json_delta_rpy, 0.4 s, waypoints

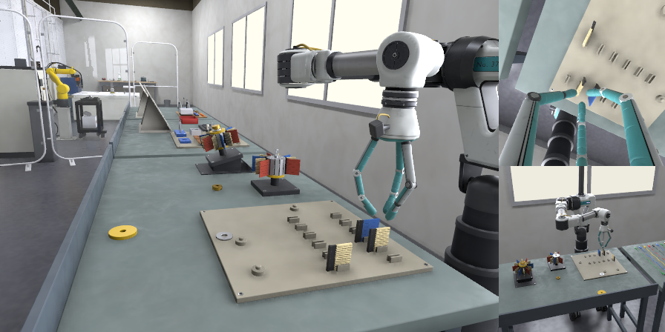R 394 38 934, 0 0 -100, -12 -99 0, 23, tips 0 -18 199, 15 9 200, -15 9 199. Base. Camera 884 510 1179, -38 -89 -25, -92 38 4

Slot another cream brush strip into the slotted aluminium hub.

{"arm": {"position": {"x": -1.4, "y": 2.8, "z": -17.9}, "rotation": {"roll": 0.0, "pitch": -0.5, "yaw": 1.8}, "thumb": {"thumb_x": 0.0, "thumb_y": 1.0, "thumb_z": 0.0}, "index": {"index_x": -1.5, "index_y": -1.0, "index_z": 0.0}, "middle": {"middle_x": 1.0, "middle_y": -0.4, "middle_z": 0.0}}, "base": {"forward": 0.1, "left": 0.0, "turn_left": 0.0}}
